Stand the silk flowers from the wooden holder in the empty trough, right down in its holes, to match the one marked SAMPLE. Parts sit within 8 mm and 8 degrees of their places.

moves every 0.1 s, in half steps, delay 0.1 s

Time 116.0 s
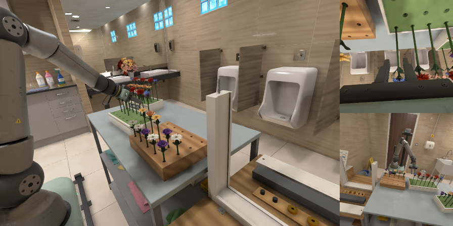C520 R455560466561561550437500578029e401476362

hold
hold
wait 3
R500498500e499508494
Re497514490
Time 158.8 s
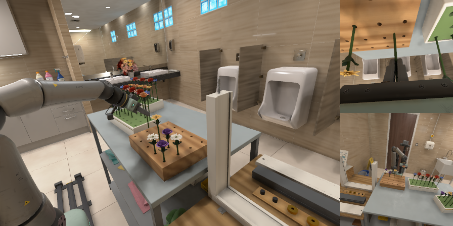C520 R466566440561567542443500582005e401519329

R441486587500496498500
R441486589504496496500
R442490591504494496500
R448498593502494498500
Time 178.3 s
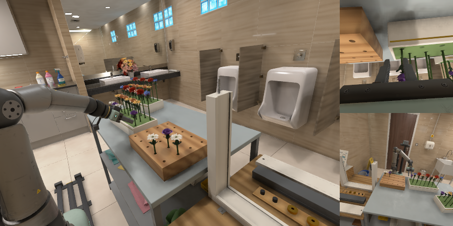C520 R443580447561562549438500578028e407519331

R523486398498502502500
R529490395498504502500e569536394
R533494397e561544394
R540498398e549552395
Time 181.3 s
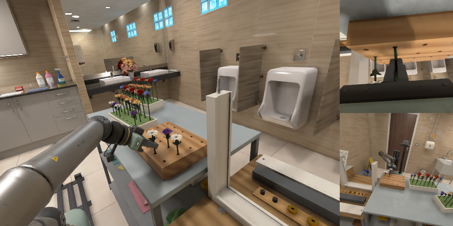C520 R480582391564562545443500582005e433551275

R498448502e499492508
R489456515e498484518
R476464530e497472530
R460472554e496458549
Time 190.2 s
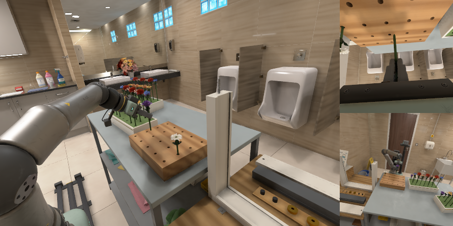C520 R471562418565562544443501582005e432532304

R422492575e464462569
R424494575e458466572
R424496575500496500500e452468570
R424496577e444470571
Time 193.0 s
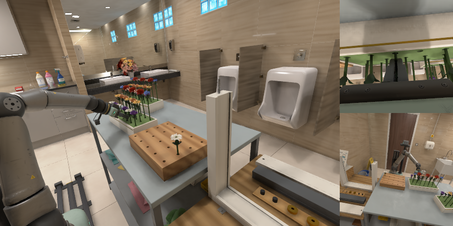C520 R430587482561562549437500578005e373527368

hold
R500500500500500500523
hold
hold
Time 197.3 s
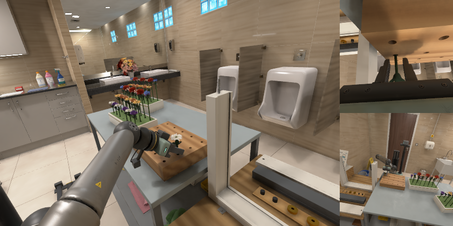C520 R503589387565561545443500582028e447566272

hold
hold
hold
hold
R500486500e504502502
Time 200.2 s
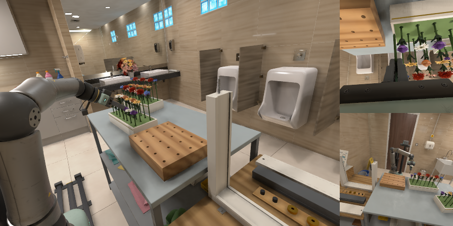C520 R434560451563561548439500579005e412520334

R441502585
R445506589502498500500
R453510590502498498500
R465514589
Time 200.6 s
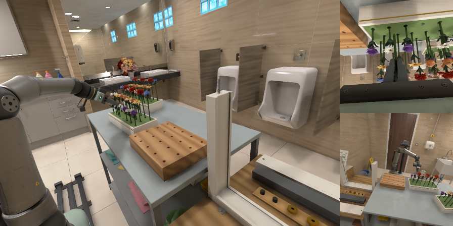C520 R422561471563560549438500579005e384520352

R477522588500498500500
R495534583500498502500
R510544571500498502500
R514540549500498502500
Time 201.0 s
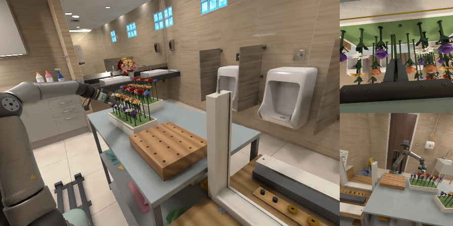C520 R420568489562561550438500578005e371528370

R508532523
R505518508
hold
R502500498498500500500
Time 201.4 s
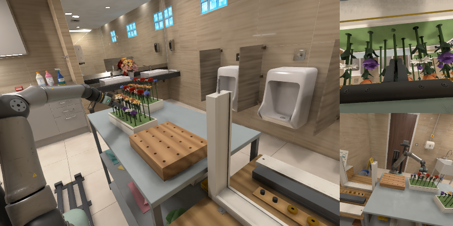C520 R421572493562561550437500578005e370530374

hold
R500500500
R500502500
R500512500
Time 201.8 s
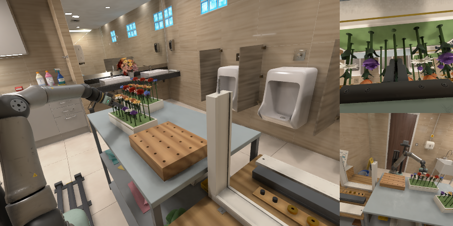C520 R421573492562561550437500578005e371530374

R502522500
R500534500
R500542500
R500546500
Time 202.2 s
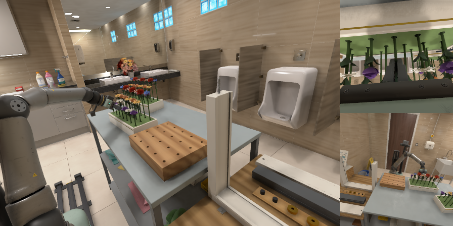C520 R421580492562561550437500578005e369531375

R500542500
R500532500
R500520500
R500510500
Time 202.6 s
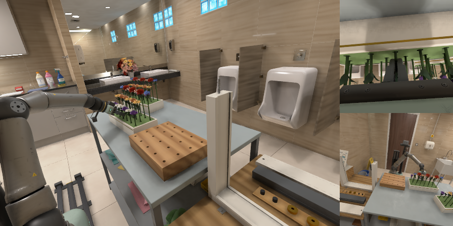C520 R421587492562561550437500578005e367532377

hold
hold
R500500500500500500523
hold
hold
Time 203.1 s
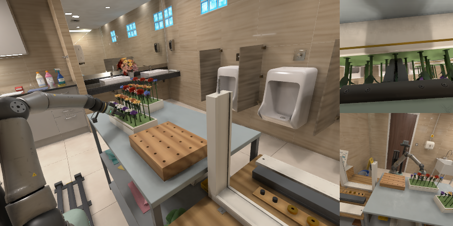C520 R421587492562561550437500578022e367532377

hold
hold
hold
hold
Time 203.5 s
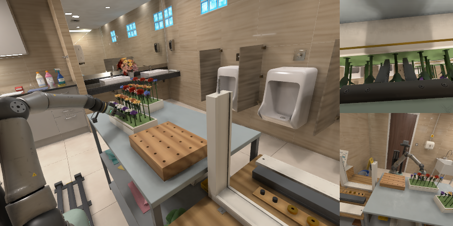C520 R421587492562561550437500578028e367532377

hold
Re512496499
Re522492498
R496494496
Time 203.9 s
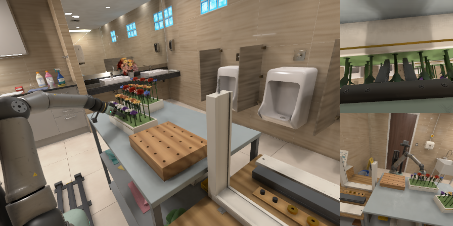C520 R421587492562561550437500578028e369531376

R487488491
R474476480
R463462469
R455456462
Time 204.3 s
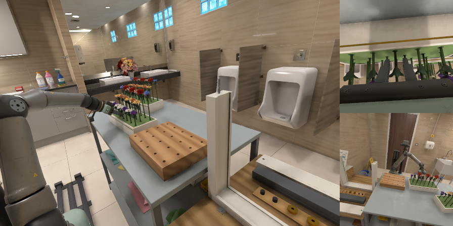C520 R416582488561561550437500578028e370528370

R455456462
R463464471
R478476482
R489488491
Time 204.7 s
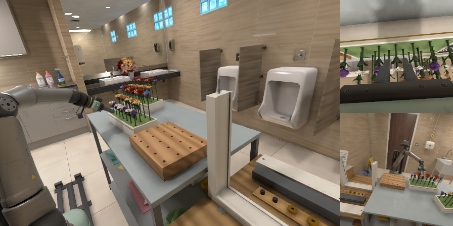C520 R408574482562561550437500578028e372525363

hold
hold
hold
hold
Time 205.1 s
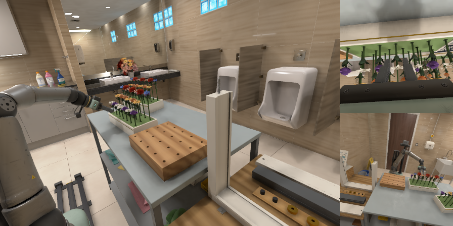C520 R407573481562561550437500578028e372525362

hold
hold
hold
hold
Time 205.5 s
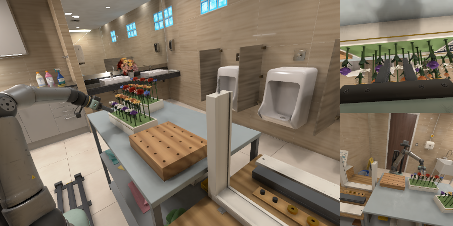C520 R407573481562561550437500578028e372525362

hold
hold
hold
hold
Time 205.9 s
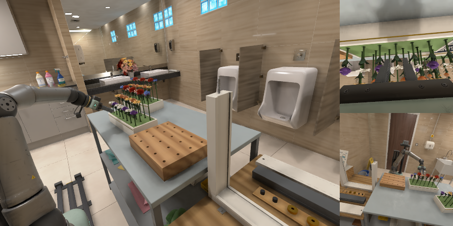C520 R407573481562561550437500578028e372525362

done
